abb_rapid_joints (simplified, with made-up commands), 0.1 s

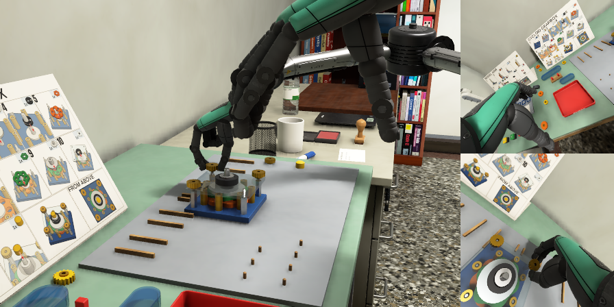R joints 119 56 -106 94 -112 59 -128, 659 -277 80, -1 -2 -100, 99 -11 0, 22, tips 15 29 125, 24 66 126, 7 65 126, -9 40 66, -21 39 60. L joints 114 82 -51 126 93 -100 43, 423 292 307, 0 0 -100, -100 0 0, 96, tips 15 12 123, 21 -106 124, 4 -106 125, -13 -107 122, -28 -104 102. Torso joints 131. Base. Camera 401 732 408, 21 -94 -28, -98 -22 1
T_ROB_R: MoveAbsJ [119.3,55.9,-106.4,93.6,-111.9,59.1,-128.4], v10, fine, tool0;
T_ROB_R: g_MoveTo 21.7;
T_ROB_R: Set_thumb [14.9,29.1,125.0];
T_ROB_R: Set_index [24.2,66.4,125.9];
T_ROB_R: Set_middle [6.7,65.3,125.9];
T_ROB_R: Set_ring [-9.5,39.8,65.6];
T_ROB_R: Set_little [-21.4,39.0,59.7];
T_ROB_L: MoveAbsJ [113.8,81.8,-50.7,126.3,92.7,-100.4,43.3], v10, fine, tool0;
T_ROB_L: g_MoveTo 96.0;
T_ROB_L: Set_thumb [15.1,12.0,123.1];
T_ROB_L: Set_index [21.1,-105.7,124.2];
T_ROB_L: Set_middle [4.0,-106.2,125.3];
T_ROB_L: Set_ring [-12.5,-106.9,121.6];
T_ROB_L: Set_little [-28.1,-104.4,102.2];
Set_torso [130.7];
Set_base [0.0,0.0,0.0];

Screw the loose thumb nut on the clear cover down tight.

T_ROB_R: MoveAbsJ [118.8,57.7,-105.7,92.4,-106.0,53.7,-141.6], v80, fine, tool0;
T_ROB_R: g_MoveTo 6.4;
T_ROB_R: Set_thumb [15.9,38.1,122.0];
T_ROB_R: Set_index [23.2,60.4,123.9];
T_ROB_R: Set_middle [5.7,61.3,123.9];
T_ROB_R: Set_ring [-10.5,40.8,64.6];
T_ROB_R: Set_little [-21.2,39.5,59.5];
T_ROB_L: MoveAbsJ [113.8,81.9,-50.6,126.3,92.7,-100.4,43.2], v10, fine, tool0;
